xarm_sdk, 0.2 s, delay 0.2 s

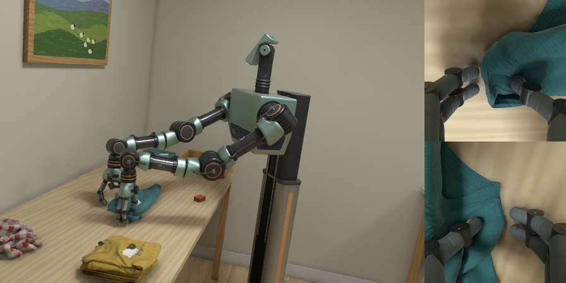R 657 -41 21, 3 14 -99, 97 -26 -1, 33, tips 0 -25 145, 12 25 147, -12 25 147. L 610 121 23, -6 -1 -100, -61 -79 5, 36, tips 0 27 145, 12 -26 146, -12 -27 146. Base. Camera 843 1579 646, -34 -92 -19, -94 32 12
right.set_servo_cartesian([657.0, -40.7, 21.2, -179.5, -8.2, 75.0])
right.set_gripper_position(219)
right.move_thumb(0.0, -25.0, 145.2)
right.move_index(11.5, 24.6, 146.6)
right.move_middle(-11.5, 24.6, 146.5)
left.set_servo_cartesian([609.9, 120.7, 22.5, 177.3, 2.2, -37.8])
left.set_gripper_position(243)
left.move_thumb(0.0, 26.9, 145.0)
left.move_index(11.5, -26.1, 146.4)
left.move_middle(-11.5, -26.5, 146.4)
base.move(0.0, 0.0, 0.0)

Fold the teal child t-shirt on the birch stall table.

right.set_servo_cartesian([655.6, -41.4, 21.5, -179.5, -8.2, 75.0])
right.set_gripper_position(222)
right.move_thumb(0.0, -25.5, 145.3)
right.move_index(11.5, 24.7, 146.7)
right.move_middle(-11.5, 24.7, 146.6)
left.set_servo_cartesian([609.9, 120.6, 22.4, 177.4, 2.2, -37.8])
left.set_gripper_position(248)
left.move_thumb(0.0, 27.9, 146.0)
left.move_index(11.5, -25.9, 146.3)
left.move_middle(-11.5, -25.9, 146.1)
base.move(0.1, 0.2, 0.0)
